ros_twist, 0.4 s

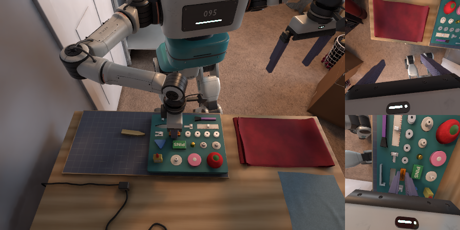R 433 -198 43, 0 0 -100, 97 -24 0, 17. L 380 213 249, 0 0 -100, 0 -100 0, 128. Camera 786 -287 702, -55 13 -83, 23 97 0

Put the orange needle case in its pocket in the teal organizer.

right_twist: {linear: {x: 0.000, y: 0.000, z: 0.000}, angular: {x: 0.00, y: 0.00, z: 0.00}}
right_gripper: {position: 0.032}
left_twist: {linear: {x: 0.000, y: 0.000, z: 0.000}, angular: {x: 0.00, y: 0.00, z: 0.00}}
left_gripper: {position: 0.128}
